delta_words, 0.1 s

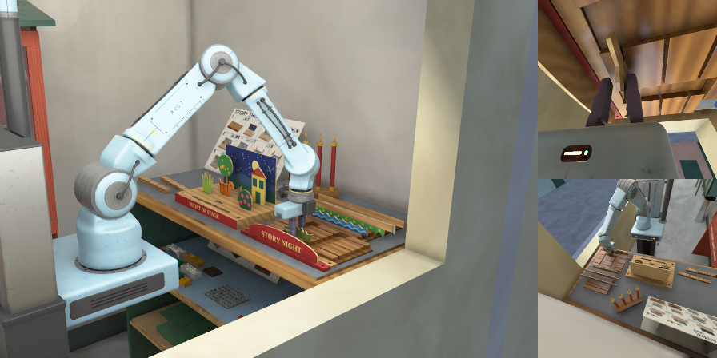R 92 552 1390, 0 100 -1, 76 0 65, 21. Camera 603, 0 28 96, 100 -1 0

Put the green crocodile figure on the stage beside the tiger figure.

R right 0 close 20
